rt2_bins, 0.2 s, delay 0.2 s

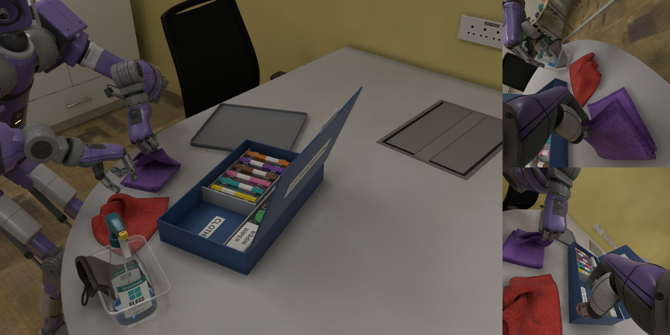R 508 -194 153, 29 11 -95, 55 79 26, 18, tips 15 24 124, 15 69 126, 6 43 74, -10 40 66. L 455 33 92, 24 32 -92, -28 93 25, 0, tips 12 -41 123, 18 -53 125, 7 -45 63, -10 -43 56. Base. Camera 1138 -1020 847, -29 78 -56, 95 32 -4

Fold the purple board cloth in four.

0 128 128 128 128 128 128 208 128 128 128 128 128 128 128 128 128 128 128 128 129 117 116 143 128 135 255 128 128 128 128 127 129 128 128 128 128 128 128 128 128 128
